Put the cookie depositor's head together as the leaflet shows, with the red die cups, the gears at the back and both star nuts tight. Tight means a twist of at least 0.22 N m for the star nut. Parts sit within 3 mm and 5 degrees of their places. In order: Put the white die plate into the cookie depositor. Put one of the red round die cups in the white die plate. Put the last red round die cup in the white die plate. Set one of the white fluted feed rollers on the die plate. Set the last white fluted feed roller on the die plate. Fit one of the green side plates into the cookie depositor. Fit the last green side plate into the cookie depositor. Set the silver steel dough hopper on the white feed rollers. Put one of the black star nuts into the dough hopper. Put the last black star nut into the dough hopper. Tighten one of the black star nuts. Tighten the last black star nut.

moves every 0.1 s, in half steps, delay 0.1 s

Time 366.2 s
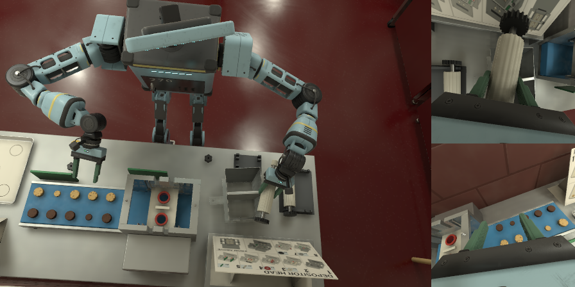C565 R400794343483558420402500521068e343758424 L574818342470589465405476521053e614780433

L397452481507508520500
L397452481507508520500
L397454481508506518500
L397456481506506518500
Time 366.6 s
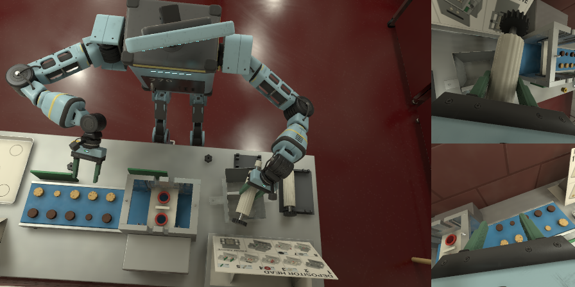C565 R400794343483558420402500521068e343758424 L551809337455585472411461524053e605784420

L397462483503504514500
L396466485502502510500
L395470486
L395476486
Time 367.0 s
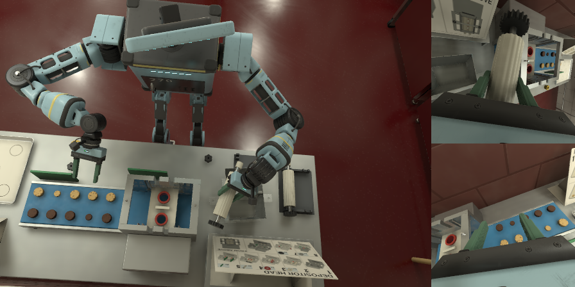C565 R400794343483558420402500521068e343758424 L529802333449582475415455525053e594786408

L395482486498496499500
L395486486495494496500
L396492489495492491500
L398500490493492486500
